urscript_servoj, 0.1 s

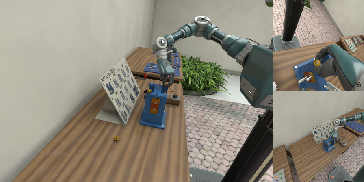R joints 114 45 -125 99 -36 70 84, 447 -117 980, 1 0 -100, -62 78 -1, 17, tips 14 31 124, 24 64 125, 7 63 125, -10 43 56, -22 42 51. Torso joints 684. Base. Camera 473 690 1362, 15 -86 -49, -97 -22 8
servoj([1.9979, 0.7804, -2.1850, 1.7287, -0.6312, 1.2167, 1.4707])
rq_move(209)
set_thumb([0.014, 0.031, 0.124])
set_index([0.024, 0.064, 0.125])
set_middle([0.007, 0.063, 0.125])
set_ring([-0.010, 0.043, 0.056])
set_little([-0.022, 0.042, 0.051])
set_torso([0.684])
set_base([0.000, 0.000, 0.0000])

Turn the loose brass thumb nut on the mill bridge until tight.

servoj([2.0510, 0.9355, -2.2037, 1.8993, -0.7545, 0.9341, 1.9367])
rq_move(249)
set_thumb([0.019, 0.061, 0.112])
set_index([0.021, 0.048, 0.119])
set_middle([0.005, 0.048, 0.118])
set_ring([-0.010, 0.043, 0.055])
set_base([0.000, 0.000, -0.0002])
